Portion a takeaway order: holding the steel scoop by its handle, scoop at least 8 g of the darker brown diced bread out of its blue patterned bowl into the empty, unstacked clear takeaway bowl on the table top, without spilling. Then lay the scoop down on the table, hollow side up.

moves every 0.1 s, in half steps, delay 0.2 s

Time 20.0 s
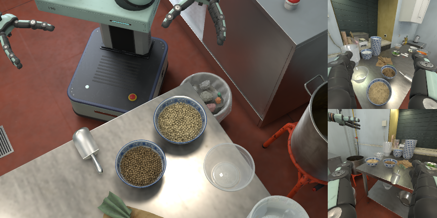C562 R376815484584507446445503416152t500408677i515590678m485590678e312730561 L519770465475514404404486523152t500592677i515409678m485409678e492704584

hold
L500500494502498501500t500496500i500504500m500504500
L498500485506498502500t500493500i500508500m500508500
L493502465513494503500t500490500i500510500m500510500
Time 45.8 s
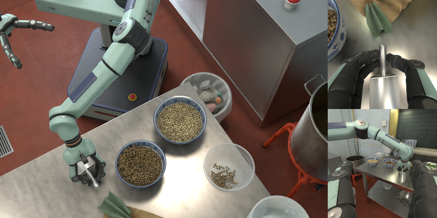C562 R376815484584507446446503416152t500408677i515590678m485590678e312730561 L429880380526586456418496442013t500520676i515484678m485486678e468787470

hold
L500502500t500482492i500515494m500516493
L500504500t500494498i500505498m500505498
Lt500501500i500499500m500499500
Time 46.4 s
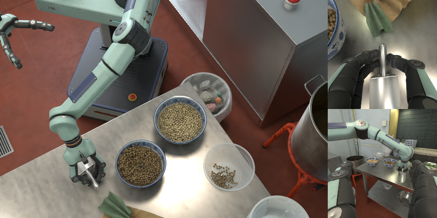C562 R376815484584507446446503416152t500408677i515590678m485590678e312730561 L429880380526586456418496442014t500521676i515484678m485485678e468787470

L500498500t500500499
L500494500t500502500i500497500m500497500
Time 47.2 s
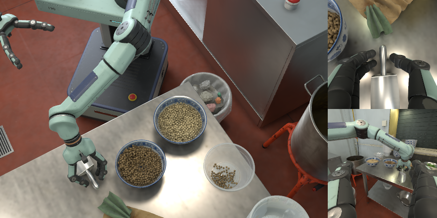C562 R376815484584507446446503416152t500408677i515590678m485590678e312730561 L429876380526586456418495442042t500534677i515470678m485469678e469784470

L495434509t500510500i500489500m500489500
L494430510t500506500i500493500
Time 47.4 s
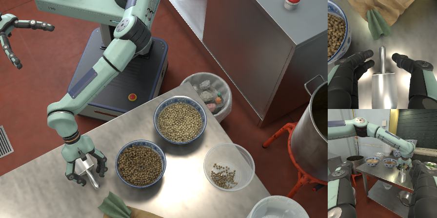C562 R376815484584507446446503416152t500408677i515590678m485590678e312730561 L428870380526586456418495443055t500541677i515463678m485464678e470780471

L492428512t500502500m500496500
L492426515
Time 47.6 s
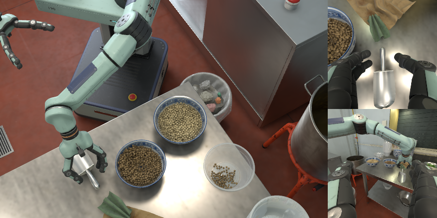C562 R376815484584507446446503416152t500408677i515590678m485590678e312730561 L428863381526586456418495443067t500547677i515457678m485457678e470775472

L491426516t500499500
L492432515e504468511
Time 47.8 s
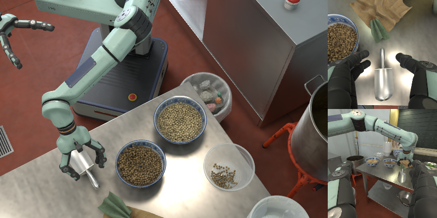C562 R376815484584507446446503416152t500408677i515590678m485590678e312730561 L427855383526586456418495443070t500548677i515455678m485455678e470770474

L492440512
L495458509
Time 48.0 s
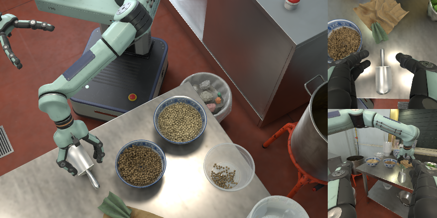C562 R376815484584507446446503416152t500408677i515590678m485590678e312730561 L426847385526586456418495443070t500547677i515455678m485455678e471766475

L496472505
L497488503
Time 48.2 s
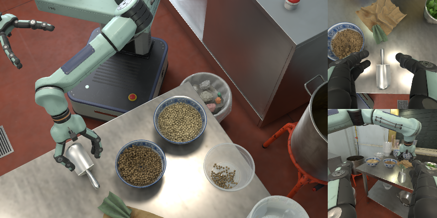C562 R376815484584507446446503416152t500408677i515590678m485590678e312730561 L425841386526586456418495443070t500547677i515455678m485455678e471764476

hold
hold
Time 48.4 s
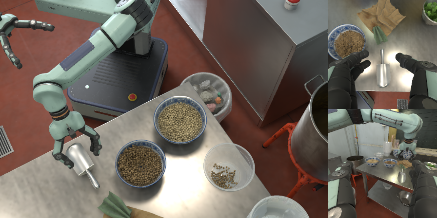C562 R376815484584507446446503416152t500408677i515590678m485590678e312730561 L425839386526586456418495442070t500547677i515455678m485455678e471763476

hold
hold
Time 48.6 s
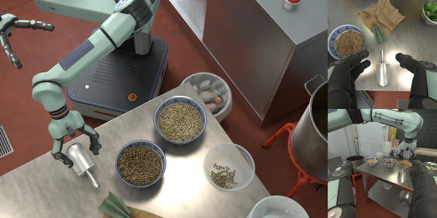C562 R376815484584507446446503416152t500408677i515590678m485590678e312730561 L425839386526586456418495442070t500547677i515455678m485455678e471763476

hold
hold
